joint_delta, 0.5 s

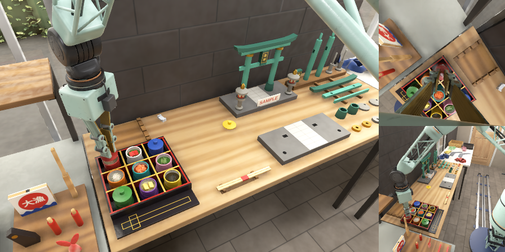R joints 69 53 87 -1 40 -24, 337 -827 897, -1 0 -100, -70 -71 0, 13. Torso joints 188. Base. Camera 349 -229 1468, -33 -68 -66, -90 43 1

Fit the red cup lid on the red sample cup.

R500514500500487500495 B500500500
